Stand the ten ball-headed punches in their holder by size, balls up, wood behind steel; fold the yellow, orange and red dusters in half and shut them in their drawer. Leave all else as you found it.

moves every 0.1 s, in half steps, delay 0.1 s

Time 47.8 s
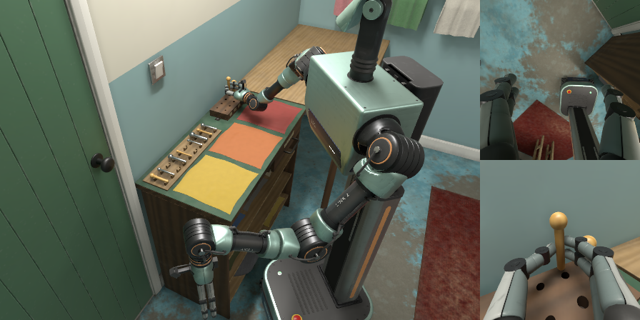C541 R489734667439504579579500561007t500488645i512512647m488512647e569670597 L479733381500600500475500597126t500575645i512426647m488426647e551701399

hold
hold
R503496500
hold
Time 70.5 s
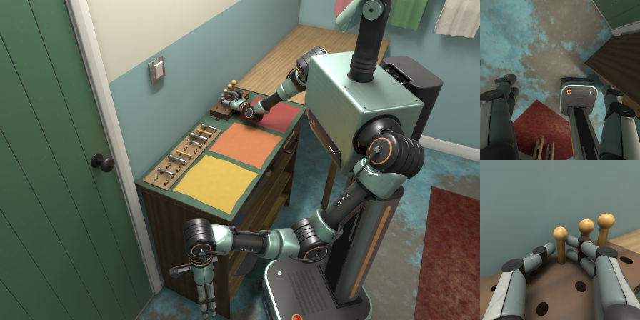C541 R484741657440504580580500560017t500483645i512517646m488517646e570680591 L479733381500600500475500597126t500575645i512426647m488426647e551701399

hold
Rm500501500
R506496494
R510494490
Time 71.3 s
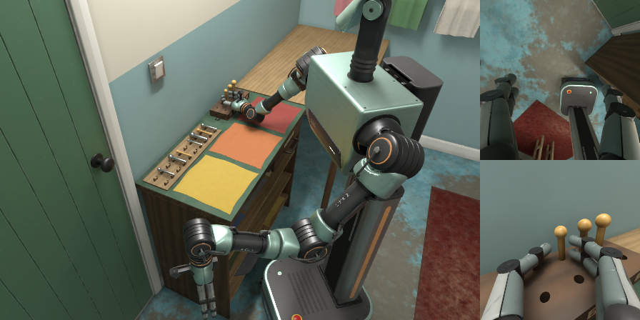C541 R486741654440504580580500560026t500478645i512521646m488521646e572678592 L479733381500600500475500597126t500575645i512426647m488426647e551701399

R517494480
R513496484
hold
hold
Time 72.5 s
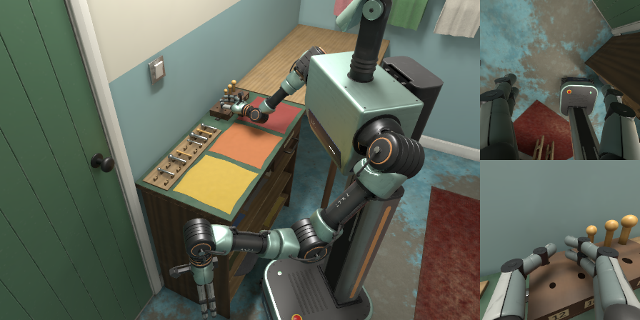C541 R482737639427506568568503573012t500486643i512515645m488515645e574671596 L479733381500600500475500597126t500575645i512426647m488426647e551701399

R449480410490460499500i500503501
R450482408490462499500
R451484410489462497500
R451484410487462496500
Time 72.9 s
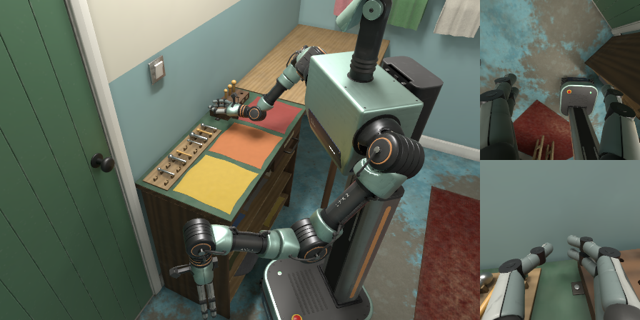C541 R469734618410511542543509590021t500480645i512519647m488519647e571665599 L479733381500600500475500597126t500575645i512426647m488426647e551701399

R453484408489460494500
R456486411487462493500
R456488408486462492500
R456490408486464489500
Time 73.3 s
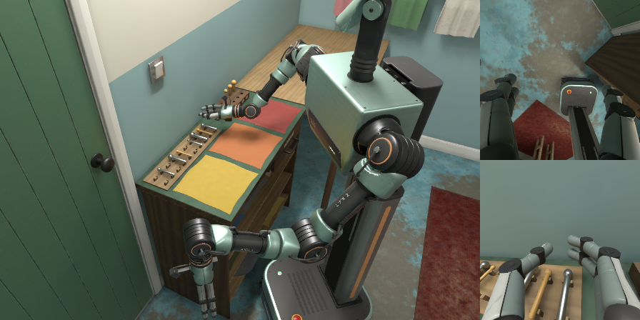C541 R459731599403518515518517597022t500480645i512519647m488519647e565659602 L479733381500600500475500597126t500575645i512426647m488426647e551701399

R458492411486464486500
R460492413487466482500
R463494415487468479500
R466494418487470476500
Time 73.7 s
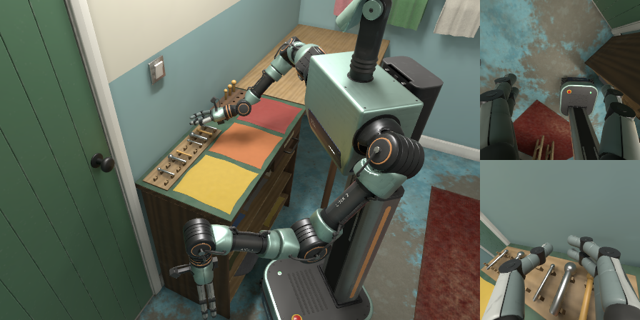C541 R449731581405528489497526597022t500480645i512519647m488519647e559657602 L479733381500600500475500597126t500575645i512426647m488426647e551701399

R468496424489474472500
R471494435491478469500
R476492445494482466500
R486492460496486473500
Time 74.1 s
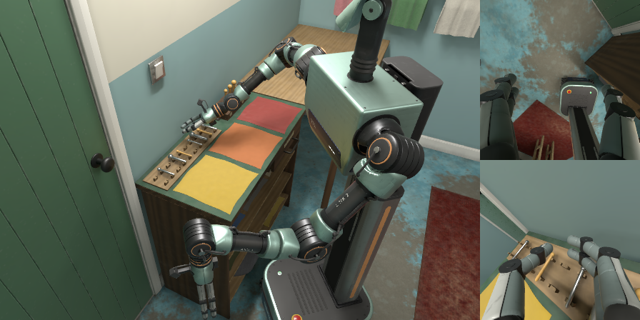C541 R442731566416545471487535593022t500480645i512519647m488519647e554657602 L479733381500600500475500597126t500575645i512426647m488426647e551701399

R497494477498492484500
R500498492501498490500
R499496496503500491500
R500496494501502490500
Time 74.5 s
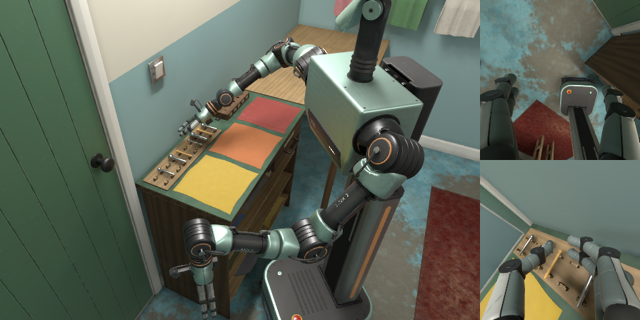C541 R441731562423554466486538592022t500480645i512519647m488519647e551657601 L479733381500600500475500597126t500575645i512426647m488426647e551701399

R501496493501502490500
R500494492501500490500
R500494492503498489500
R503496494504500479500
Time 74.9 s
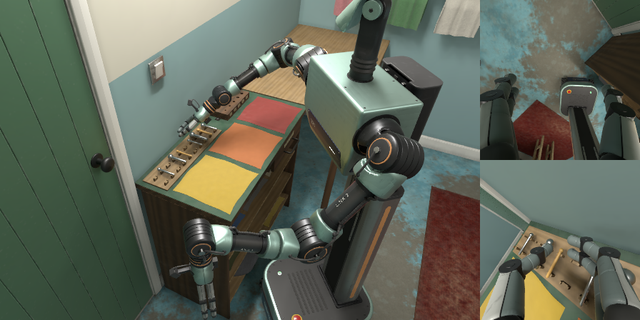C541 R440731561427560467489538592022t500480645i512519647m488519647e550657601 L479733381500600500475500597126t500575645i512426647m488426647e551701399

R507496499507502467500
R513496507508506463500
R518498513511508463500
R526502522511512463500
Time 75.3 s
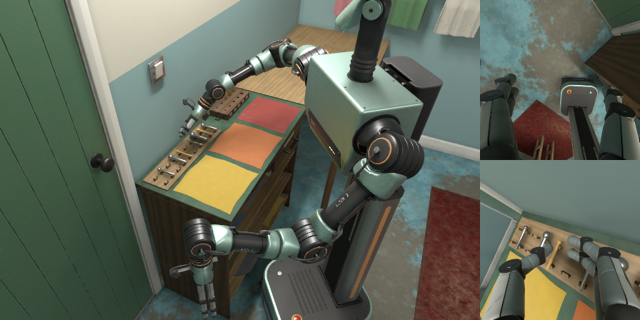C541 R442731561442576471499535594022t500480645i512519647m488519647e547657600 L479733381500600500475500597126t500575645i512426647m488426647e551701399

R530506530513514465500
R533510538513514465500
R533512541513516465500
R536512546513518465500
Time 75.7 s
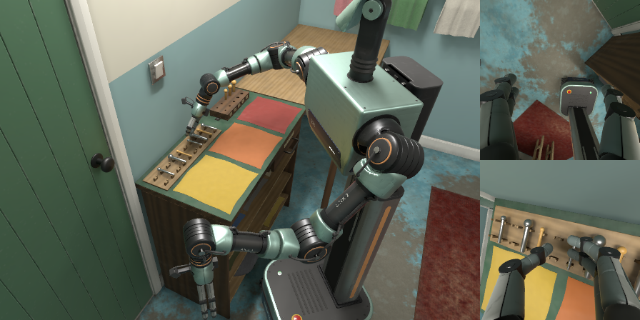C541 R447733567458589481514527595022t500480645i512519647m488519647e545659599 L479733381500600500475500597126t500575645i512426647m488426647e551701399

R538514549511518466500
R540518554511518466500
R539518555511520466500
R534516548511518472500
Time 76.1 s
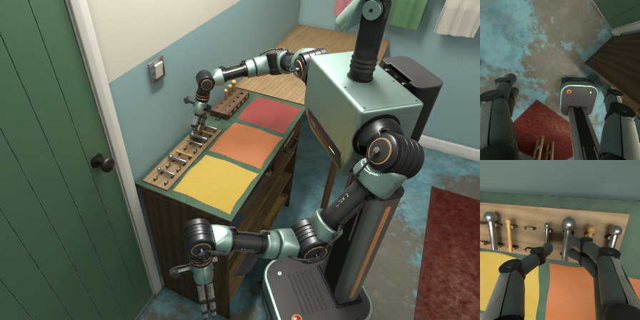C541 R455738579482598493533513594022t500480645i512519647m488519647e544665597 L479733381500600500475500597126t500575645i512426647m488426647e551701399

R530514541510514476500
R523510531507510482500
R517506520504508487500
R511502511
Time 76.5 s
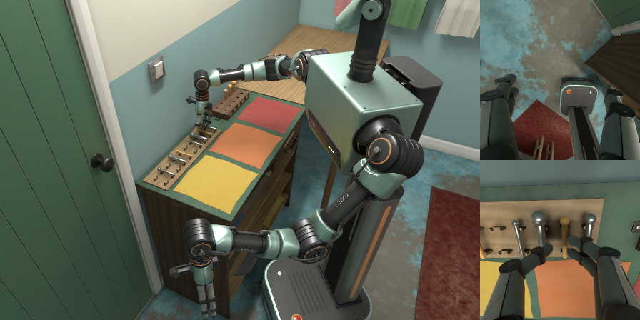C541 R460741586497600498542503591022t500480645i512519647m488519647e541671593 L479733381500600500475500597126t500575645i512426647m488426647e551701399

R507498504503502497500
hold
hold
hold
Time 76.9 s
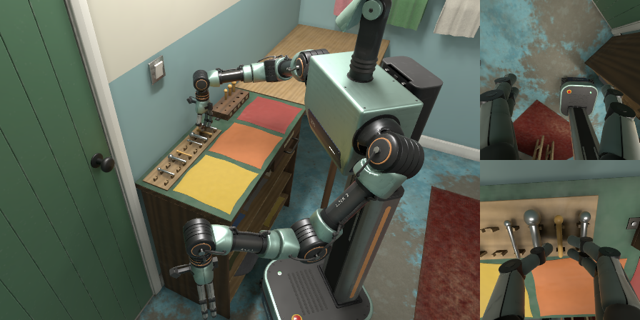C541 R462741588500600500544500590022t500480645i512519647m488519647e541672592 L479733381500600500475500597126t500575645i512426647m488426647e551701399

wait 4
R503502497
R503508497
R501514499
R503518500
